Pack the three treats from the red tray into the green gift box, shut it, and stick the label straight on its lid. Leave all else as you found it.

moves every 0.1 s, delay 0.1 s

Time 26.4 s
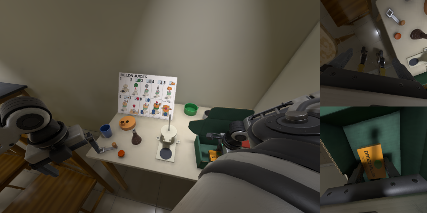C540 R573638313501600500513500599062e608522295 L431592289500600500579500562110e390551230 E462540

hold
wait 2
R501492500
R502482499
R507469498500498500500
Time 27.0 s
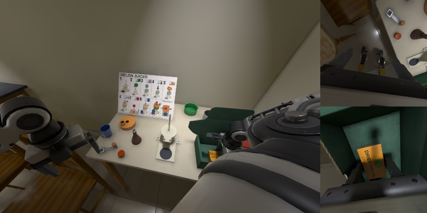C540 R573635313501600500513500599062e609519292 L431592289500600500579500562110e390551230 E462540

R515459497500497500500e504468465
R526460494500496500500e501463459
R536466492500494500500e496463461
R544476491500492501500e493469468
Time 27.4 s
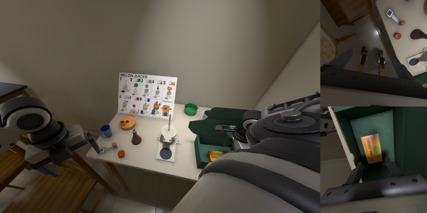C540 R582619311501600500508500600062e609504276 L431593289500600500579500562110e390551231 E462540

R549485491500491501500e495480472
R552491492499491500500e498491475
R552494495499491500500e502503476
R550495505500490501500
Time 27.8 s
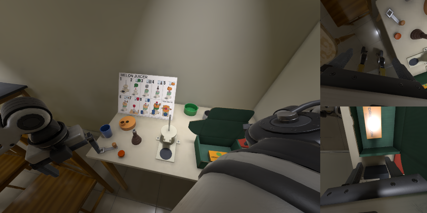C540 R604612307500600500495500600062e608500264 L431593289500600500579500562110e390552231 E462540

R547495516500490501506
R538496530499491501500
R526496542499493501507
R514497549499494501500
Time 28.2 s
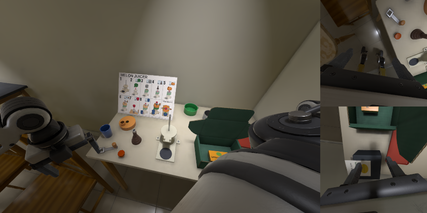C540 R622610317498600499482501598076e612509267 L431593289500600500579500562110e390552231 E462540

R504498552500495501508
R494501551500496501500
R484504548499495502508
R471509540499494504500
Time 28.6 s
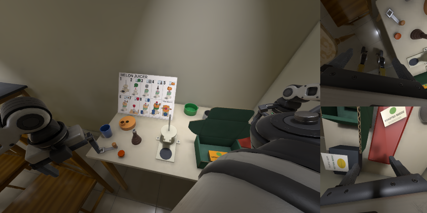C540 R623610339495600497475501597092e611517283 L431593289500600500579500562110e390552230 E462540

R461514529499494506508
R454517517499494506500
R452520509499494506503
R454525505499494506500
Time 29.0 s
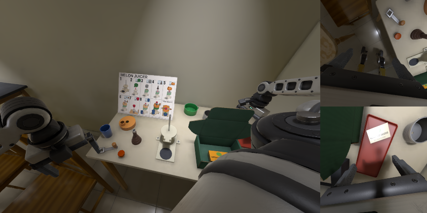C540 R605617350487599494465501594102e608523294 L431593289500600500579500562110e390552230 E462540

R461527504499495505500
R475524502499496503500
R489518501
R497510500
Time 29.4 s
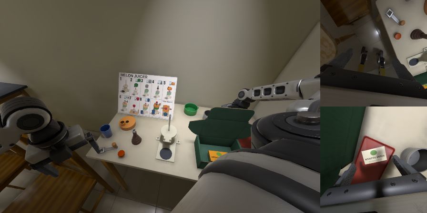C540 R590627352481598492459500591102e605528301 L431593289500600500579500562110e390552230 E462540

hold
hold
hold
hold
R500507500500500500497
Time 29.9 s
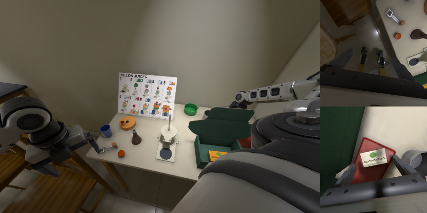C540 R590629352481598492459500591102e605528302 L431593289500600500579500562110e390552230 E462540

R500514500
R500521500500500500497
R499524500
R499521500
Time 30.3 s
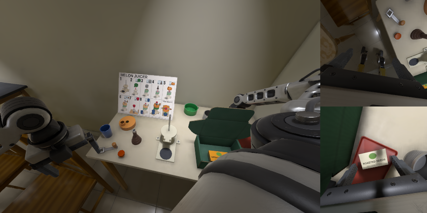C540 R590636352481598492459500591096e602531307 L431593289500600500579500562110e390552231 E462540

R500515500
R501508500
hold
hold
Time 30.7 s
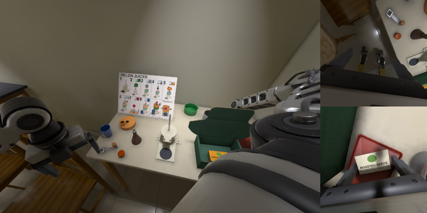C540 R590642352481598492459500591096e600533309 L431593289500600500579500562110e390552230 E462540

R500500500500500500497
hold
hold
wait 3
R500500500500500500497
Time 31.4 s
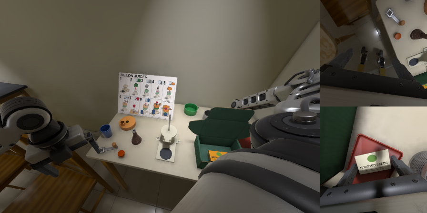C540 R590642352481598492459500591093e600533309 L431593289500600500579500562110e390552230 E462540

hold
R500500500500500500497
hold
R500500500500500500497
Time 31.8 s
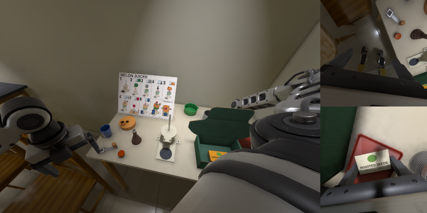C540 R590642352481598492459500591087e600533309 L431593289500600500579500562110e390552230 E462540

hold
R500500500500500500497
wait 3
R500492500
R500481500500501500500
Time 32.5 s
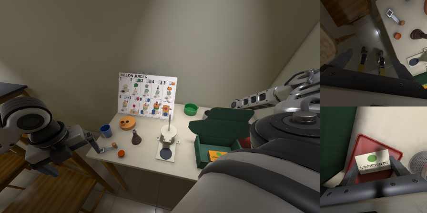C540 R590641351481598492459500591084e601532308 L431593289500600500579500562110e390552230 E462540

R504468500499504500500
R509458499499506499500
R516456499499510497500
R521460499499514496500
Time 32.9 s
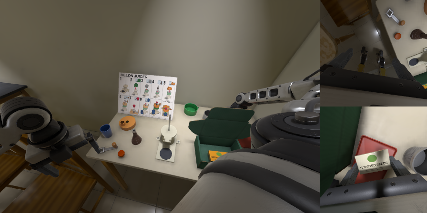C540 R593626351482598492466501594084e606525298 L431593289500600500579500562110e390552230 E462540

R524468498500516495500
R525476498500517495500
R525482499500517495500
R525486499501517495500
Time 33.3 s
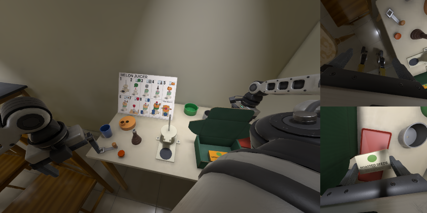C540 R604613351488599496490503599084e609520291 L431593289500600500579500562110e390552231 E462540

R525489498502517494500
R525490498502516494500
R524492497502516495500e502495491
R524493496502517495500e502496491
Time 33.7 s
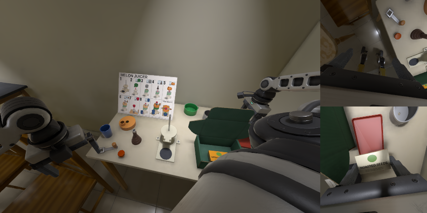C540 R615608350496600501516500599084e610516287 L431593289500600500579500562110e390552231 E462540

R523493494503517494500
R521494492503516494500
R519495488504516495500
R518496484504516496500
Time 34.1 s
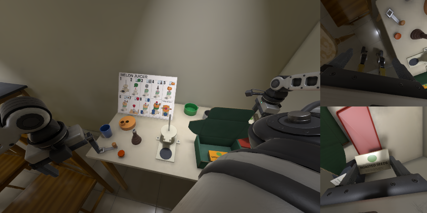C540 R624605347505600505541493591084e610512282 L431592289500600500579500562110e390551231 E462540

R514498479504516496500
R510501473505516496500
R503505463505516497500
R495508456504515499500
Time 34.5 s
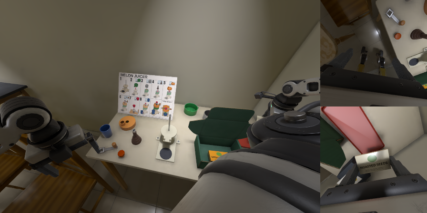C540 R630604336513599510561484577084e610505273 L431592289500600500579500562110e390551230 E462540

R485509458504515501500
R476510464505516502500
R470510472504517504500
R467510479504517505500e495490500
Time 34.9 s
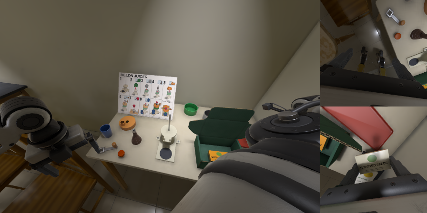C540 R622609319515598514578480559084e607497268 L431592289500600500579500562110e390552231 E462540

R466509485504517505500e499498498
R464508490504517505500e503505493
R462508494503517506500e507513489
R462508497503517506500
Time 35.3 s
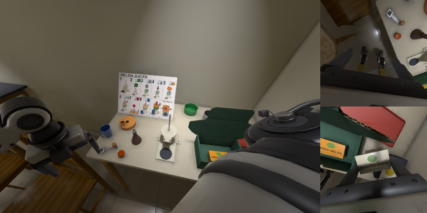C540 R606613313511598516592484537084e608499265 L431593289500600500579500562110e390552231 E462540

R462508499503517506500
R463508499503516506500
R470507500502513505500
R479506500501509503500
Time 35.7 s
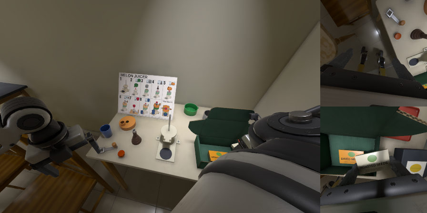C540 R590616312507598519599491513084e612509261 L431593289500600500579500562110e390552230 E462540

R489504500500505502500
hold
hold
hold
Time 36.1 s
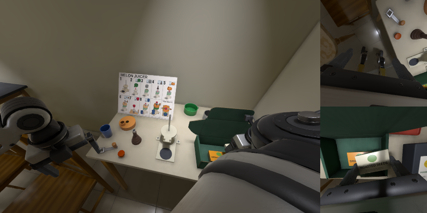C540 R586617312506598519600493506084e612511262 L431593289500600500579500562110e390552230 E462540

hold
R493504499501503501500
R484509499501506502500
R475517499501509504500e506532504
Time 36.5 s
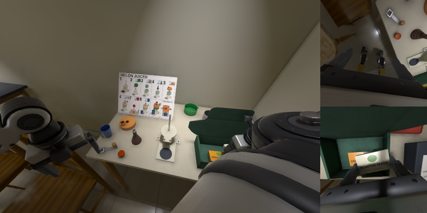C540 R583619312505598519600495501084e613515262 L431593289500600500579500562110e390552231 E462540

R472525499502511504500
R478527500501509503500
R488524500500505502500
R495518500500502501500
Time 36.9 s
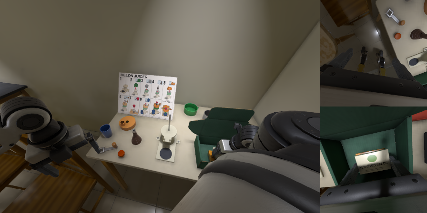C540 R574630312503598520599499489084e615529267 L431593289500600500579500562110e390552230 E462540

R498511499500501501508
hold
R500501500
hold
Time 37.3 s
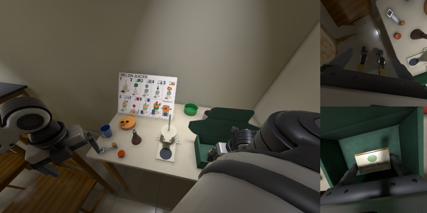C540 R573633312502598520599500488092e615531269 L431593289500600500579500562110e390552230 E462540

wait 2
R499491500
R496482501499500499500
R486472504496499499500
R475465507493497499500e498492517
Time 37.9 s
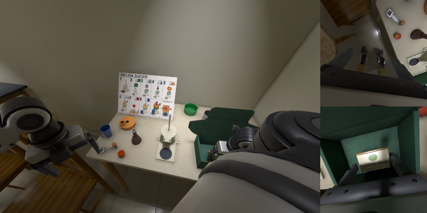C540 R572628312503598519599499488092e615528270 L431593289500600500579500562110e390552231 E462540

R465467509491496499500e496502530
R458472510489496498500e491511548
R454477512487496498500e486515561
R452480513487495499500
